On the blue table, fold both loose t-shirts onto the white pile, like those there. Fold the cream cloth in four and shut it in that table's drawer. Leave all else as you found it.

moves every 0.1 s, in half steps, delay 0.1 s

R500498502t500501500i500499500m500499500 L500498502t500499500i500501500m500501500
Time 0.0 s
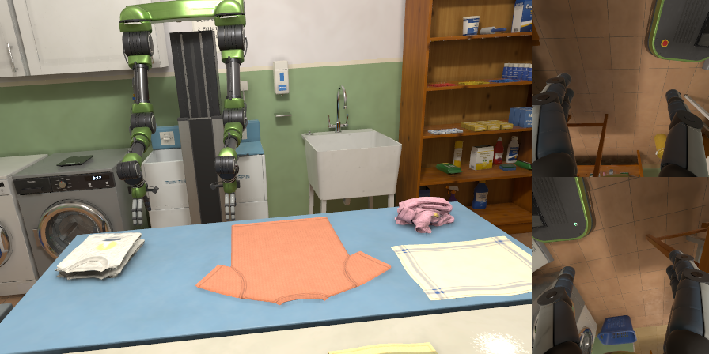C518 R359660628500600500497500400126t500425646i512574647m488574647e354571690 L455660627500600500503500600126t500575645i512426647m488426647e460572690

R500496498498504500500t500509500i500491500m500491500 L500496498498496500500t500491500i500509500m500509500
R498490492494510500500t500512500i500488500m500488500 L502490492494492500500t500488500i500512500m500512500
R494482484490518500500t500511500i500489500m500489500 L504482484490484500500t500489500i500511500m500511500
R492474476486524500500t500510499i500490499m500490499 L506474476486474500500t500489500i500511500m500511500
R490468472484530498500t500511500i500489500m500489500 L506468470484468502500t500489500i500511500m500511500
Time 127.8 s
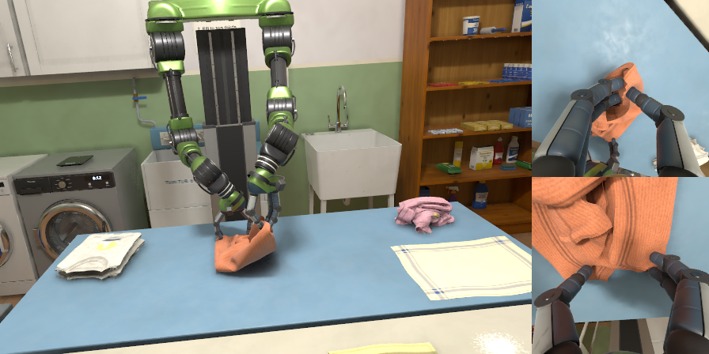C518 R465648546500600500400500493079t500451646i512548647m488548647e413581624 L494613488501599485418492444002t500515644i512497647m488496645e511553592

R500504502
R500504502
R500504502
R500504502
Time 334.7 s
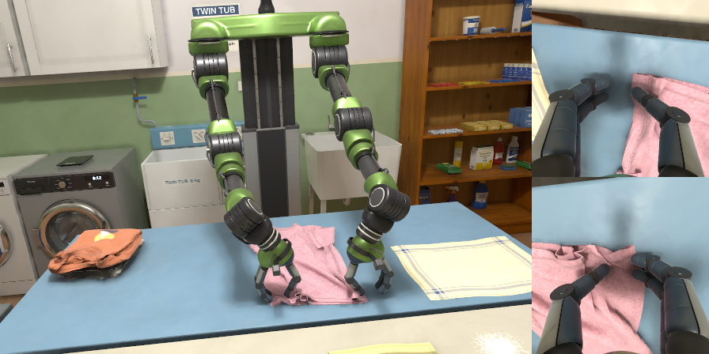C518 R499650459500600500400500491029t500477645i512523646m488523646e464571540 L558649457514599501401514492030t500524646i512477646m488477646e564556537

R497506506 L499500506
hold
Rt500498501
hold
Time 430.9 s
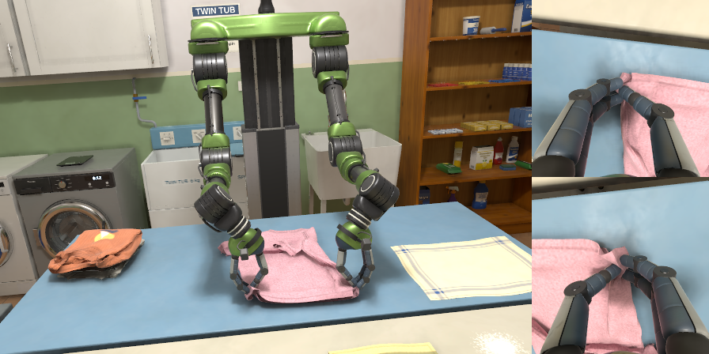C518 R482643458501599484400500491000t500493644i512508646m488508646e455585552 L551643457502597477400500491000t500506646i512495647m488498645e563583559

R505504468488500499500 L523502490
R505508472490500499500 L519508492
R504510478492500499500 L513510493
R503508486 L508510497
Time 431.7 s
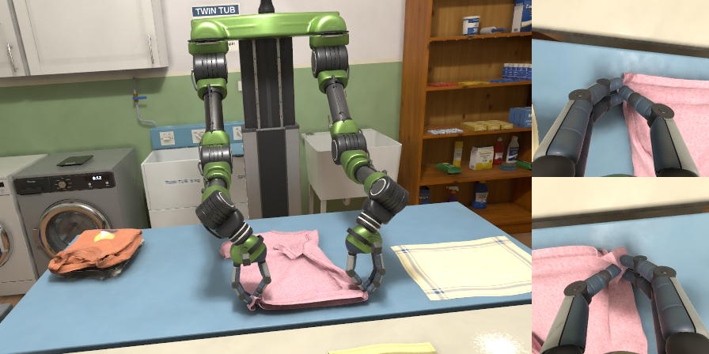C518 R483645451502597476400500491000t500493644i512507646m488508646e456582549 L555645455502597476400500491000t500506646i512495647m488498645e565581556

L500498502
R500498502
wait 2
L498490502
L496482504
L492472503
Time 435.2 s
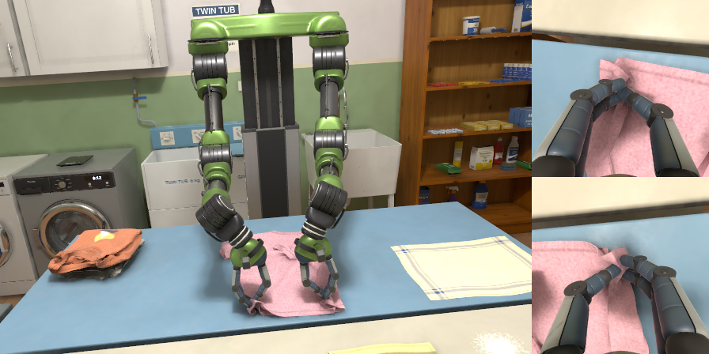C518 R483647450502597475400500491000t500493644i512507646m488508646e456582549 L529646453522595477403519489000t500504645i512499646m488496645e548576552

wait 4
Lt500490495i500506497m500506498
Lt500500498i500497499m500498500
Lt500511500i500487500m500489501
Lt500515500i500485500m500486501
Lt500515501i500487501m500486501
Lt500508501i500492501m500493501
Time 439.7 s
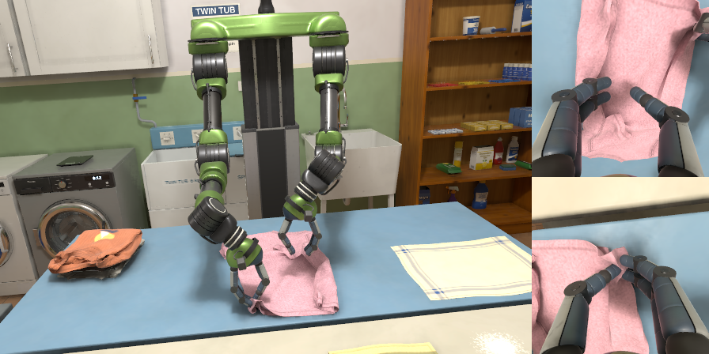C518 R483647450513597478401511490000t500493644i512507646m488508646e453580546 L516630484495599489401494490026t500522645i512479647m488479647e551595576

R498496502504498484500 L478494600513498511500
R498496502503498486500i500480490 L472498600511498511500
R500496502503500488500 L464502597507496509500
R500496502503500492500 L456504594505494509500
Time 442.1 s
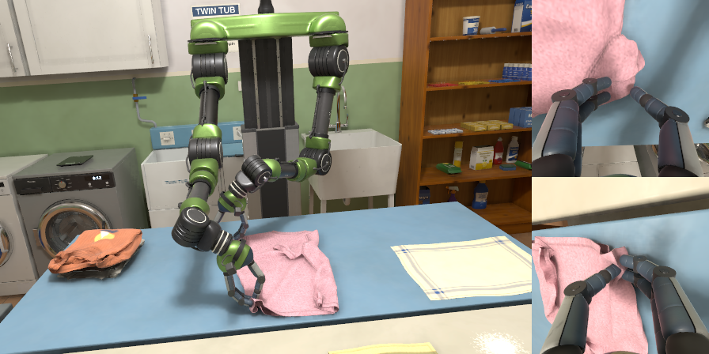C518 R483646450531594484405529489000t500493644i512507646m488507646e449574541 L463641528485599499403485479026t500522645i512479647m488479647e542602599

hold
hold
hold
L504500500
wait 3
L497512506500500498500
L493526509501500494500
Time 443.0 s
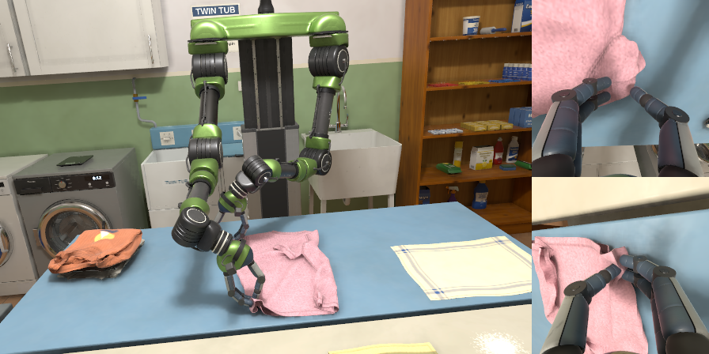C518 R483646450531594484405529489000t500493644i512507646m488507646e449574541 L463642528486599499403486479026t500522645i512479647m488479647e542602599

L489536511501500492500
L489536511501500492500
L491526509
L495514506
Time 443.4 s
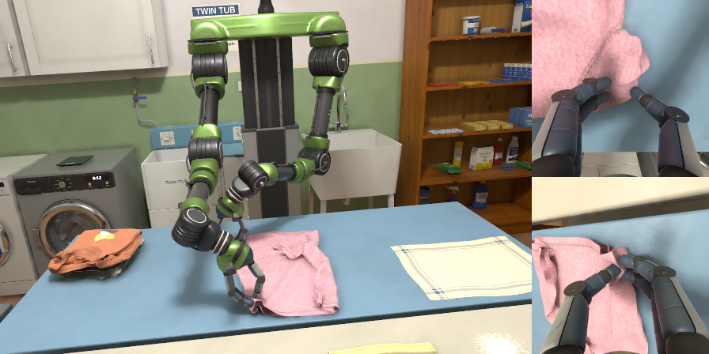C518 R483646450531594484405529489000t500493644i512507646m488507646e449574541 L461647530490599499403490479026t500522645i512479647m488479647e541602599

hold
hold
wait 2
L502502502
L502504502
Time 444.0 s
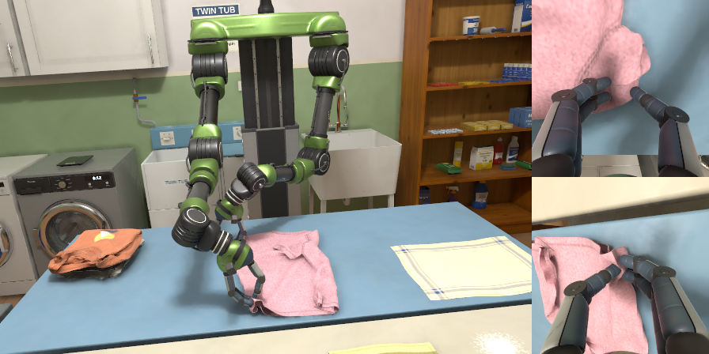C518 R483646450531594484405529489000t500493644i512507646m488507646e449574541 L461648530490599499403490479026t500522645i512479647m488479647e540602599

L502506502
L500506502
L500506502
L500506502
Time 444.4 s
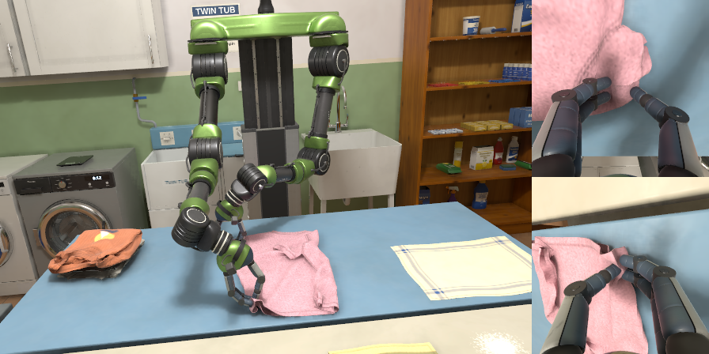C518 R483646450531594484405529489000t500493644i512507646m488507646e449574541 L461649530490599499403490479026t500522645i512479647m488479647e540602599

L500506502
L502506502
L502506502
Li500499500
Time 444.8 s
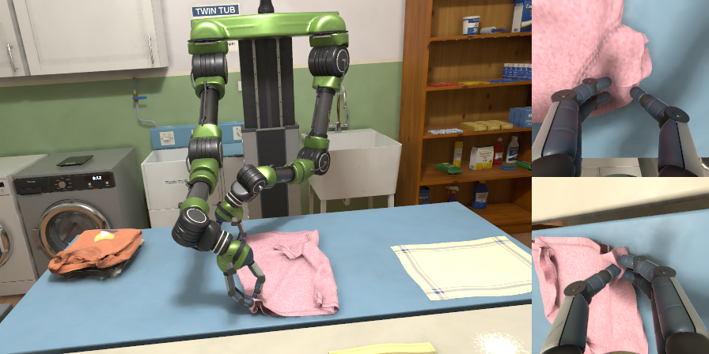C518 R483646450531594484405529489000t500493644i512507646m488507646e449574541 L461650530490600499403490479025t500522645i512480646m488480646e540602599

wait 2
L502504502t500496500i500503500m500504500
L506504503
L510504505i500503501
L514504505t500496500i500503501m500503501
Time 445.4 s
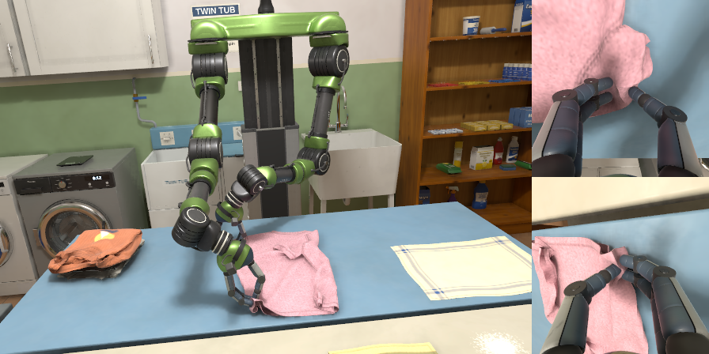C518 R483646450531594484405529489000t500493644i512507646m488507646e449574540 L462650530490600499403490479019t500519645i512483646m488483646e541602599

L514504505t500496500i500503501m500503501
L516506506t500496500i500503501m500503501
L514506505t500496500i500503501m500504501
Lt500496500i500503501m500503501
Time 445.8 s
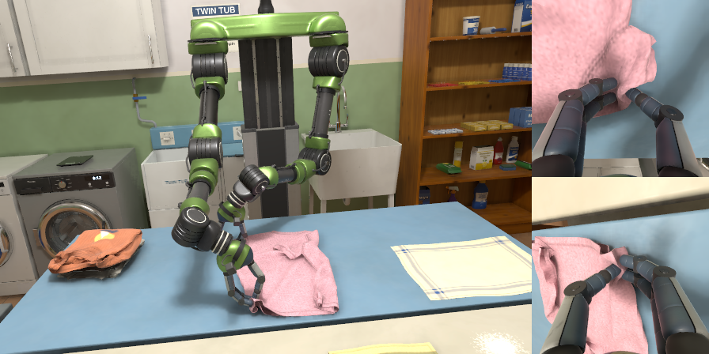C518 R483646450531594484405529489000t500493644i512507646m488507646e449574541 L463650530490599499403490479008t500515645i512489646m488490646e542603600

Lt500496500i500503501m500503501
L504506502t500495500i500503501m500503501
Lt500495500i500503501m500504501
Lt500495500i500503501m500504501
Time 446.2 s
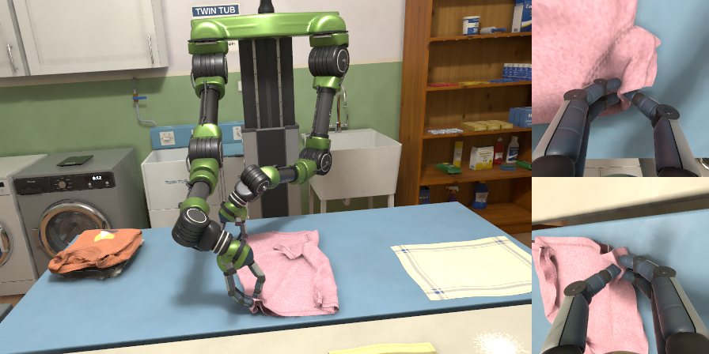C518 R483646450531594484405529489000t500493644i512507646m488507646e449574540 L464650530490599499403490479000t500511646i512493646m488494646e542603600

Lt500494499i500504500m500505500
Lt500499499i500505500m500506500
Lt500499499i500505500m500501500
Lt500496498i500501499m500502499
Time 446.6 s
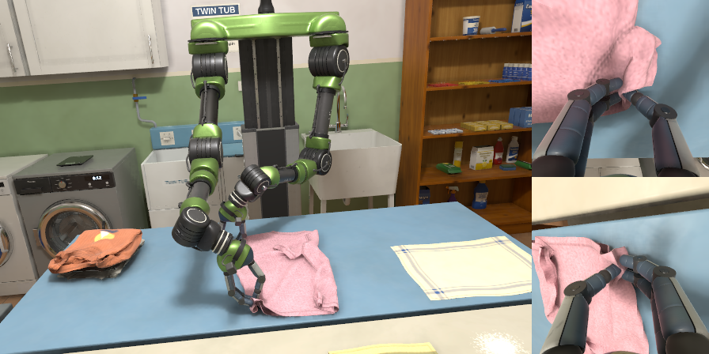C518 R483646450531594484405529489000t500493644i512507646m488507646e449574540 L464650530490599499403490479000t500512646i512496647m488496647e542603600

Lt500485494i500507496m500508496
L502506504t500476488i500514492m500516492
Lt500470483i500520489m500521488
Lt500472483
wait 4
R502494502 L504496504500500500500
R502492502 L508488505500500504500
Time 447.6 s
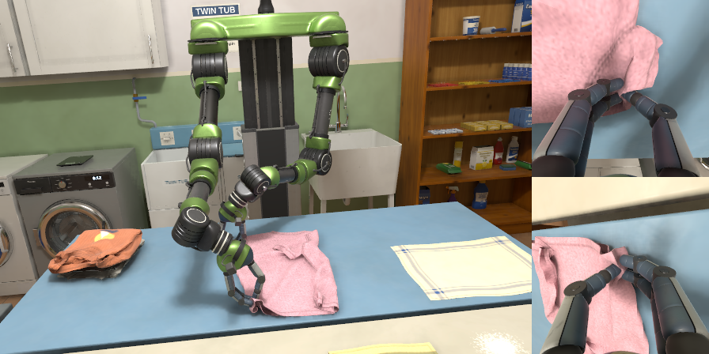C518 R483646450531594484405529489000t500493644i512507646m488507646e449574541 L464650530490599499403490479000t500509645i512496646m488497646e542603601

R502488504 L512474505499500506500
R502484504 L516460506499500510500
R504482504 L519452506499500512500
R504480502 L523450506499500512500
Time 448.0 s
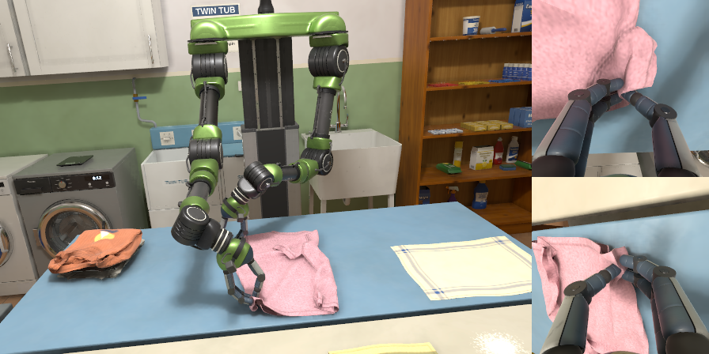C518 R483644450531594484405529489000t500493644i512507646m488507646e449575541 L466645531485599499403485479000t500509645i512496646m488497646e545604602

R506478503500500504500 L529452507499500510500
R508476503497502506500 L531454507499502508500
R510476505497502508500 L537460508499504506500
R512476505497502510500 L539462508497504506500
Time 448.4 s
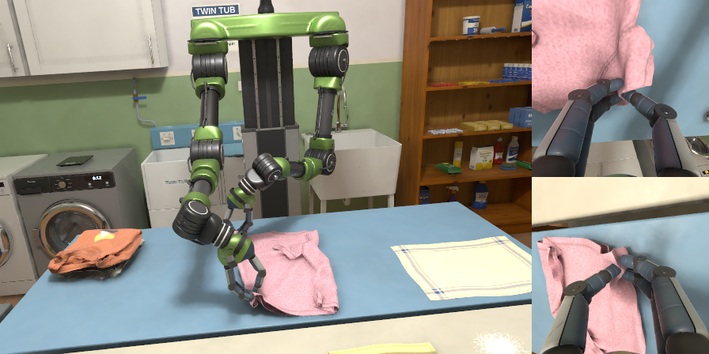C518 R484641450528594483404527490000t500493644i512507646m488507646e450577543 L470638531480598498404480480000t500509645i512496646m488497646e548605605

R514476503497502510500 L541464508
R516476504497502510500 L545468509500504504500
R516480504497502512500 L545470509500504504500
R518482504497500512500 L549476509
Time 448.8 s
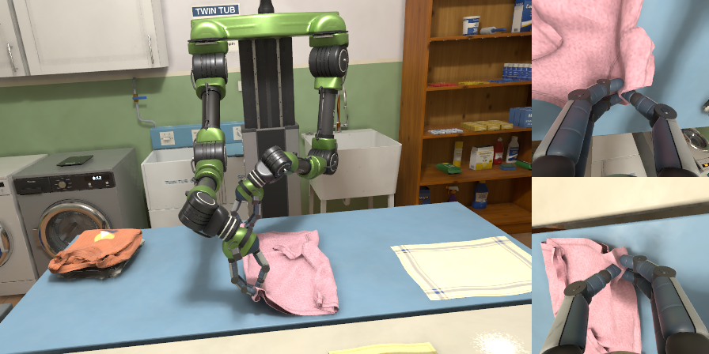C518 R486638451523596481403521490000t500493644i512507646m488507646e452579545 L477633532478597498404478482000t500509645i512496646m488497646e551605607

R520486504497500512500 L549480509500504504500
R520488504497502512500 L554486507498504504500
R522494504497502514500 L554494507498504504500
R524498504496502518500 L554502505498504504500
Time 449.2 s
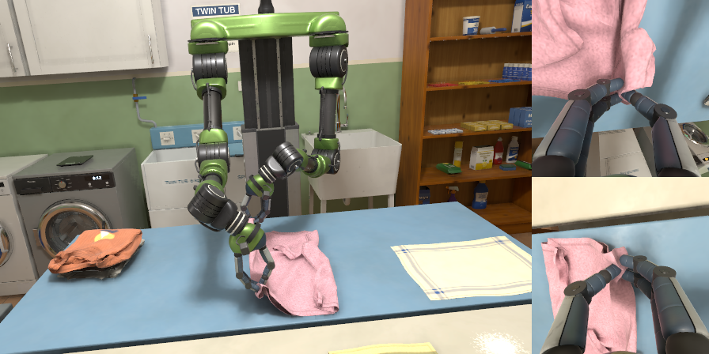C518 R489636451516597480401514490000t500493644i512507646m488508646e455580547 L485630534475597498404475484000t500508645i512496646m488497646e554606611

R526502505494502518500 L552510505500504504500
R524504504494502518500 L552516505500504504500
R523508506494502518500 L550520505500504504500
R524510504496502518500 L550522505498506504500
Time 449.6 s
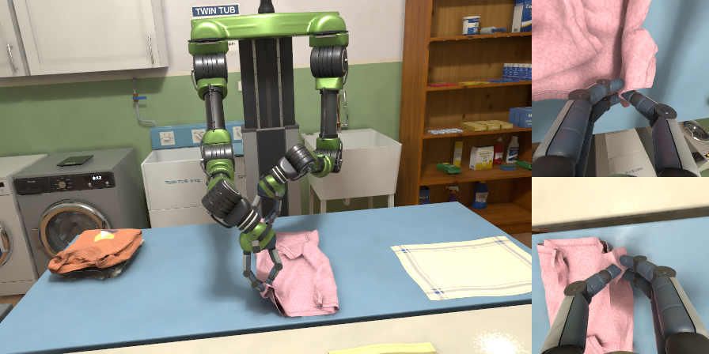C518 R493637451505597477400503491000t500493644i512507646m488508646e459581548 L494633534473596498405473486000t500508645i512496646m488497646e557606615

R526514505496502520500 L548526503
R524516504496502520500 L546530503498506502500
R524522504496502518500 L540534502
R520528504496502518500 L534538501498504502500
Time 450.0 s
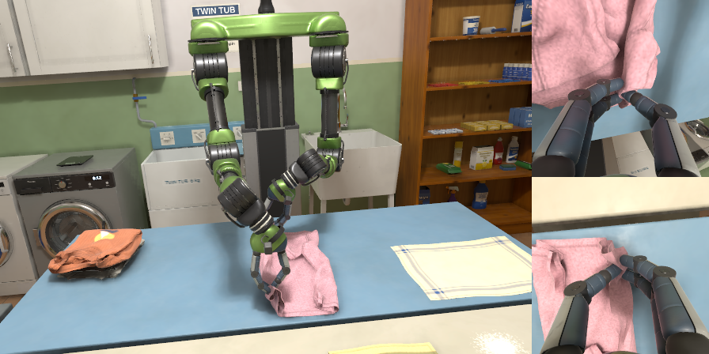C518 R496640451496597475400494492000t500493644i512507646m488508646e463581549 L501637534471596498405471489000t500508645i512496646m488497646e559606618

R516530504499502514500 L526536503498504500500
R512526503499502512500 L520534502498504500500
R508522503499502508500 L514526501
R506516505499500506500 L510520501
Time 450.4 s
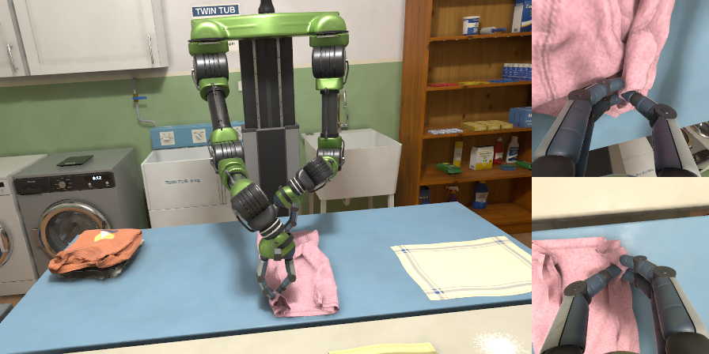C518 R498645452489596475401487494000t500493644i512507646m488508646e465580548 L504643534471596497405471491000t500508645i512496646m488497646e559607620

L506512503
R502504502498500502500
hold
hold
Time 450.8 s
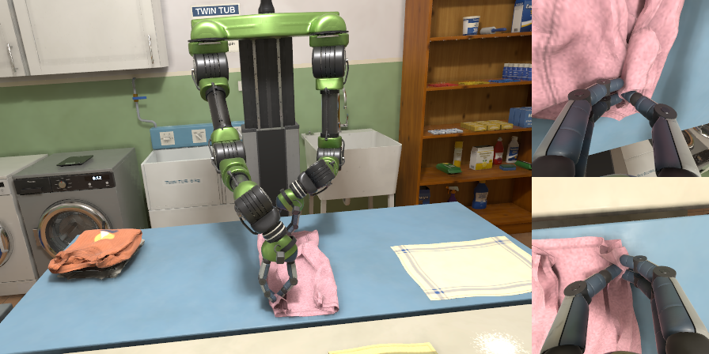C518 R498646452487596474401485494000t500493644i512507646m488508646e466580548 L505644534471596497405471492000t500508645i512496646m488497646e559607621

R500498502
hold
hold
hold
L498498502
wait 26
Rt500524486i500481490 Lt500474484i500519490m500520489
Rt500515491i500488494m500489494 Lt500483490i500510494m500510493
Rt500497499i500504499m500504499 Lt500503498i500492500m500492499
Rt500484501i500514500m500514500 Lt500516500i500480501m500480500
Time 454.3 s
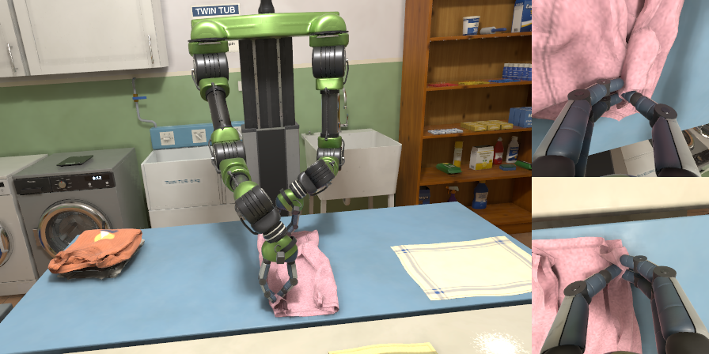C518 R498646452487596474401485494000t500493644i512508646m488508646e466580548 L505644534471596497405471492000t500508644i512495645m488496646e559607620

Rt500482502i500516501m500516501 Lt500520501i500478501m500477501
Rt500482502i500515501m500515501 Li500482501
Rt500493501i500507501m500507501 Lt500507500i500492500m500491500
Rt500499500i500502500m500501500 Lt500501500i500498500m500498500
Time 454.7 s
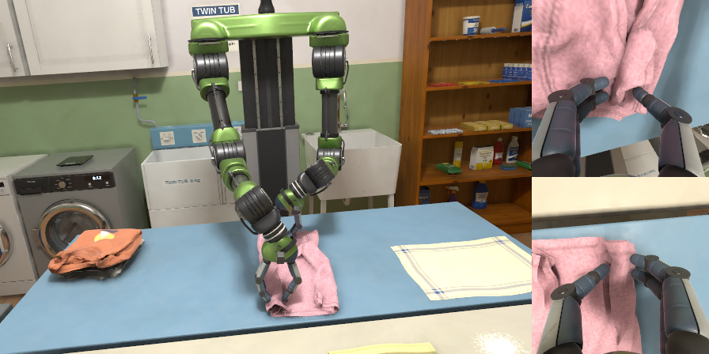C518 R498646452487596474401485494033t500474646i512524647m488524646e466580548 L505644534471596497405471492036t500527645i512474646m488474647e559607620

Ri500499500
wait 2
R504498504500500496500 L506498501501500494500
R510498505501498490500 L512496499501500486500
R516498506502498484500 L522492498502502476500
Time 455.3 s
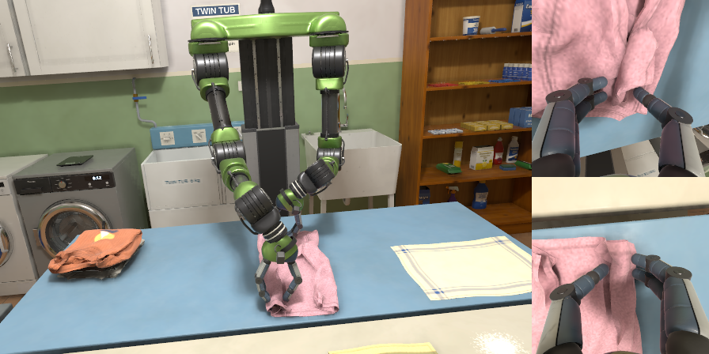C518 R499646452489596474401487494031t500475646i512523647m488523646e466580548 L506644534474596498404473492035t500526645i512474646m488474646e559607620

R521496506502496478500 L530492497503502468500
R523498506502496476500 L534492497503500466500
R525496507502496476500 L538492498501500466500
R525498507502498478500 L540494500501500470500
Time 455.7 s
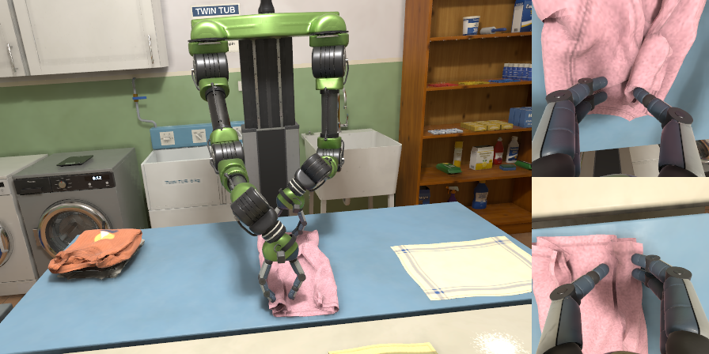C518 R503646452501597475400499491031t500475646i512523647m488523646e465581548 L511643533490600499401490492035t500526645i512474646m488474646e558606617

R527496509502498482500 L542496500503500474500
R527496509501498486500 L542496502502500478500
R525496507501498488500 L542496502502500480500
R525498507501500490500 L542496504502500484500
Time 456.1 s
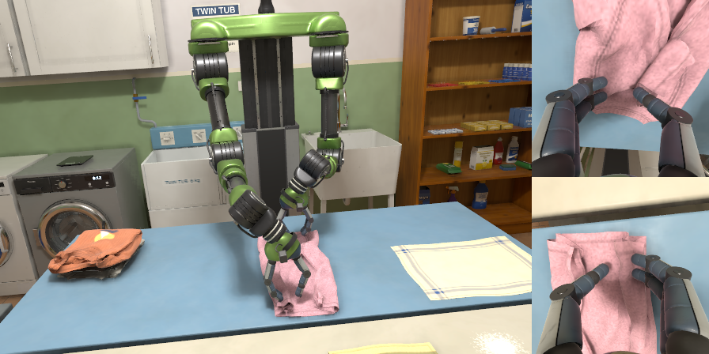C518 R507646453510597476401508490031t500475646i512523647m488523646e464581548 L518643533504600500400504492035t500526645i512474646m488474646e558606616

R525496507501500490500 L542496504501500486500
R525496507 L542496504
R525496507 L544496504
R525496507 L544496504
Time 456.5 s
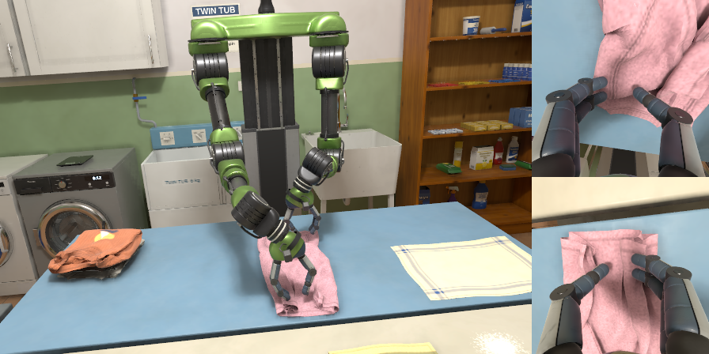C518 R512645454514596477401512490031t500475646i512523647m488523646e465580548 L525642534509600501401509492035t500526645i512474646m488474646e558606616

R523494508 L544496506
R517488512 L541492508500500502500
R511480515502500502500 L539488510500500504500
R502474520504500502500 L533480511499500508500
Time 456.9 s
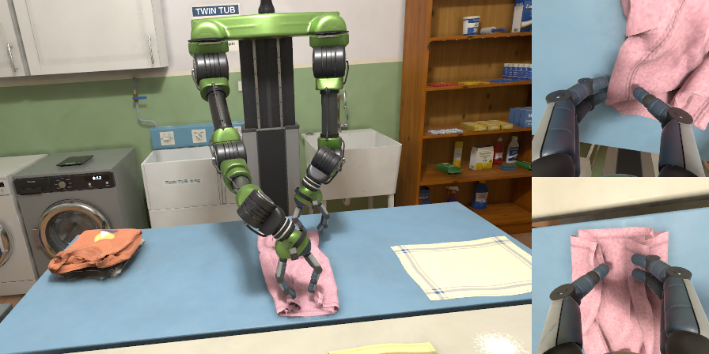C518 R515644455514596477401512491031t500475646i512523647m488523646e467581549 L532641535508600501401508492035t500526645i512474646m488474646e559606618

R498466522 L527474511499500508500
R492464523504500502500 L521472510499500508500
R490462523504500502500 L515470510499500506500
R486462523504500502500 L511472509499500506500
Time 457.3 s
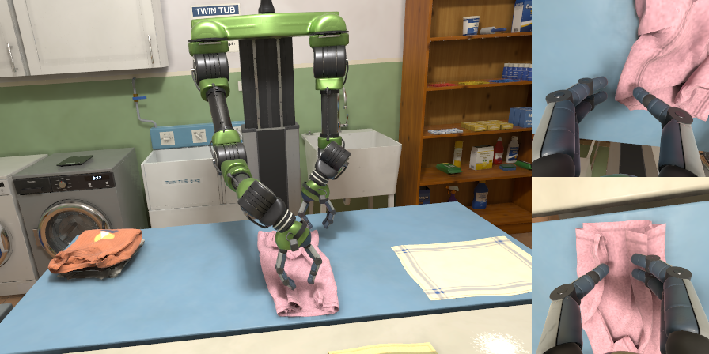C518 R514639459512597479401511491031t500475646i512523647m488523646e466583552 L536637536504600500400504492035t500526645i512474646m488474646e559607620

R484462522 L507472509499500506500
R486466521504500500500 L505476509
R486474519 L501478506500500504500
R491480513 L499484506
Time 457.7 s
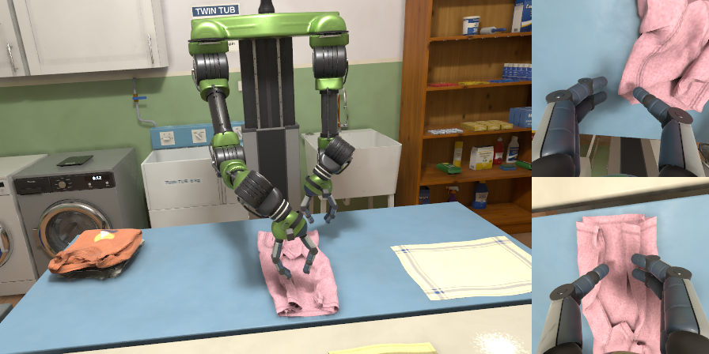C518 R512634462512597481401510491031t500475646i512523647m488523646e465585554 L537633537501600500400501492035t500526645i512474646m488474646e559607620

R491484509 L500488504500500502500
hold
hold
L500496502
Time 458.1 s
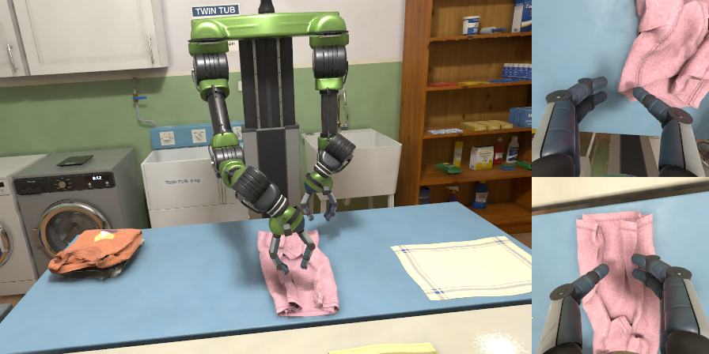C518 R511632463512598481401510491031t500475646i512523647m488523646e464586555 L537632537500600500400500492035t500526645i512474646m488474646e559607620

R500498504
L500498502
hold
R498498504t500499500i500501500m500501500
R492492515502502502500 L500500504500496500500t500496499i500503499m500503499
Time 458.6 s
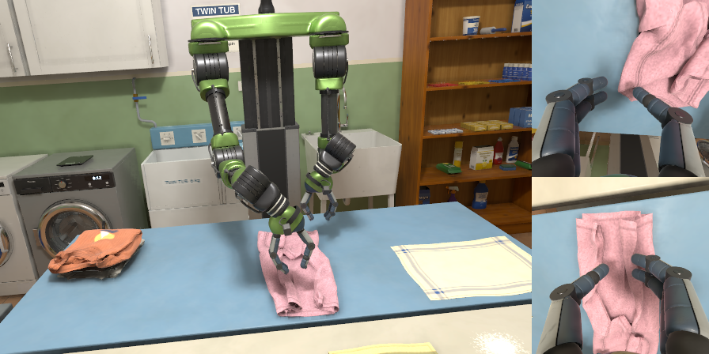C518 R511632463512598481401510491031t500475646i512523647m488523646e464586555 L537632537500600500400500492035t500526645i512474646m488474646e559607620

R483486528504506502500 L497500506500490500500t500501500i500500501m500500501
R471478549506512505500 L495498510500482500500t500497499i500503499m500503499
R459474566506518505500 L493498511500476500500t500501501i500500501m500500501
R453472582508520505500 L493498511500472500500
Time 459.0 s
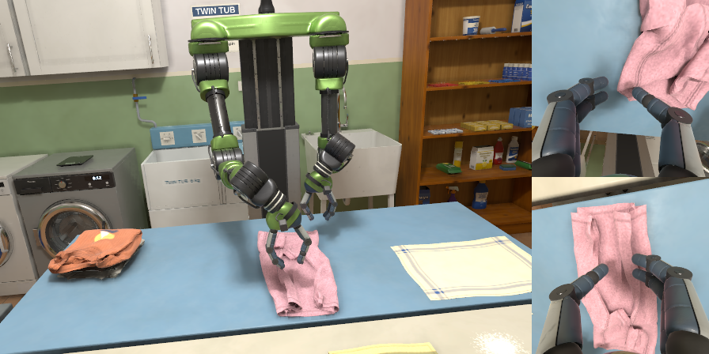C518 R507629469509598483400508496032t500474646i512524647m488524646e463590560 L537632538500600500401500484031t500525645i512476646m488476646e559607622

R453472588508522505500 L493498513500470500500
R455476590509524507500 L493500513500468500500
R458480592509524507500 L491498511498468500500
R462486595509524507500 L491500511498468500500
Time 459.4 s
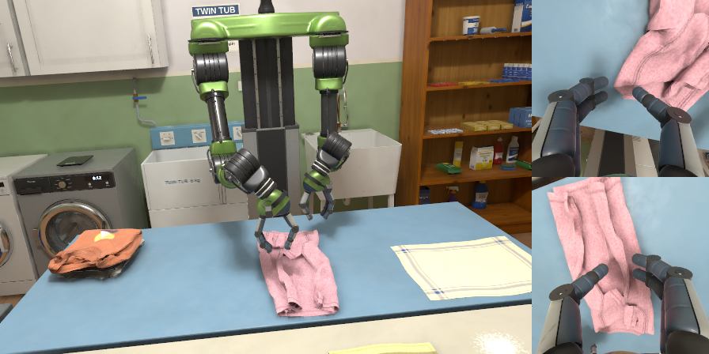C518 R499625483504599486401505509033t500474646i512524647m488524646e459597572 L535632540500600500405500467033t500526646i512475647m488476647e560606626

R468490599510524505500 L489500511498468500500
R470494599510526503500 L489500511500470500500
R474500602508528501500 L489500513500472500500
R476504602508530501500 L489502513500476500500
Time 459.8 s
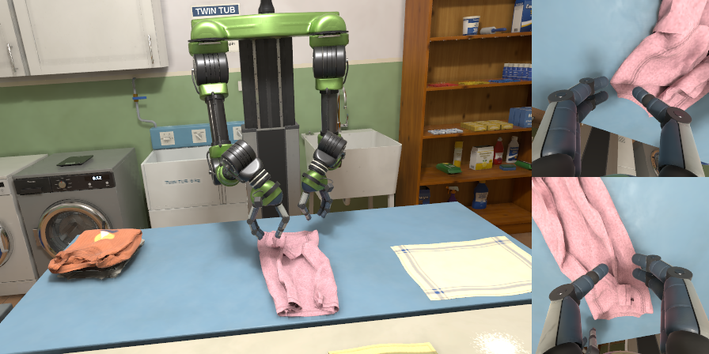C518 R494624498501600491403503523033t500474646i512524647m488524646e456602585 L534632541500600500412500452033t500526646i512475647m488476647e561606630

R477508602508530501500 L489502511498476500500
R482508601508530501500 L489506511498478500500
R482512601506530499500 L487508511500478500500
R484514601506530499500 L487508509500476500500
